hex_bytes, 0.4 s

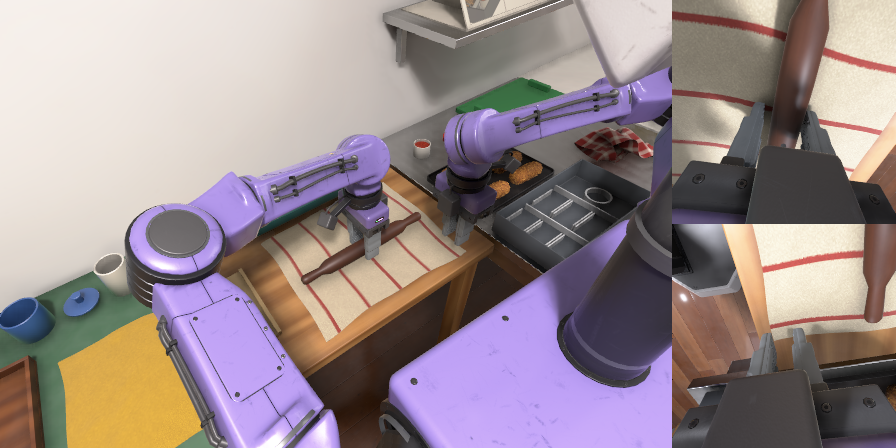R 187 545 503, 0 100 0, -55 0 83, 21. L 14 581 517, 0 100 1, 56 1 -83, 42. Base. Camera 1399, -5 71 70, 100 7 0

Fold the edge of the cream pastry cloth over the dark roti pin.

800800800800800800C6972689862A8008008009AF800800800
